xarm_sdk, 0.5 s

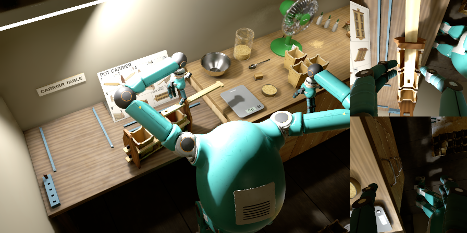R 263 -464 157, -1 0 -100, -100 -9 1, 126, tips 0 -76 146, 12 74 147, -12 74 147. L 376 191 267, -3 7 -100, -91 -40 0, 48, tips 0 33 145, 12 -31 146, -12 -32 146. Base. Camera -743 448 1443, 64 -14 -75, -24 -97 -2
right.set_servo_cartesian([262.8, -463.7, 156.8, 179.2, -0.1, -84.7])
right.set_gripper_position(850)
right.move_thumb(0.0, -75.6, 145.5)
right.move_index(11.5, 73.9, 146.9)
right.move_middle(-11.5, 74.0, 146.8)
left.set_servo_cartesian([376.3, 191.2, 267.3, 179.9, 4.2, -66.2])
left.set_gripper_position(323)
left.move_thumb(0.0, 33.5, 145.3)
left.move_index(11.5, -31.2, 146.0)
left.move_middle(-11.5, -31.8, 146.3)
base.move(0.0, 0.0, 0.0)

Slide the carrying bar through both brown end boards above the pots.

right.set_servo_cartesian([262.8, -463.8, 156.8, 179.1, -0.1, -84.7])
right.move_thumb(0.0, -75.5, 145.5)
right.move_index(11.5, 73.8, 146.9)
right.move_middle(-11.5, 73.4, 147.0)
left.set_servo_cartesian([373.0, 188.9, 252.7, 180.2, 4.6, -66.1])
left.set_gripper_position(324)
left.move_thumb(0.0, 34.2, 145.0)
left.move_index(11.5, -31.9, 145.9)
left.move_middle(-11.5, -32.1, 146.2)
base.move(-0.1, 0.1, 0.0)
